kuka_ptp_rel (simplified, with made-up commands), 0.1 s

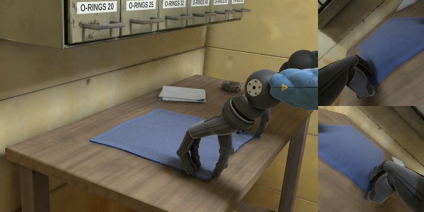R joints -23 19 -10 122 -21 -78 67, 302 -328 847, 1 0 -100, 70 -72 1, 32, tips 17 23 123, 26 71 124, 6 72 124, -15 70 121. L joints 50 -6 -79 53 34 -41 21, 495 -135 848, 0 0 -100, -70 71 0, 33, tips 17 -22 123, 26 -71 124, 6 -72 124, -15 -69 121. Torso joints 495. Camera 791 574 1222, -24 -92 -31, -97 24 5

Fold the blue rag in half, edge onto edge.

R: PTP_REL {A1 0.13, A2 0.03, A3 0.07, A4 -0.23, A5 0.10, A6 0.13, A7 -0.02}
R: GRIP(23.8)
R: SET_thumb({thumb_x 1.0, thumb_y 9.1, thumb_z -2.5})
R: SET_index({index_x 0.0, index_y -4.7, index_z -1.5})
R: SET_middle({middle_x 0.0, middle_y -1.4, middle_z -0.4})
L: PTP_REL {A1 0.09, A2 -0.34, A3 0.02, A4 -0.62, A5 0.22, A6 0.21, A7 -0.27}
L: GRIP(27.5)
L: SET_thumb({thumb_x 0.0, thumb_y -2.0, thumb_z -0.1})
L: SET_index({index_x -0.1, index_y 1.1, index_z -0.3})
L: SET_ring({ring_x -0.6, ring_y 2.9, ring_z 0.0})
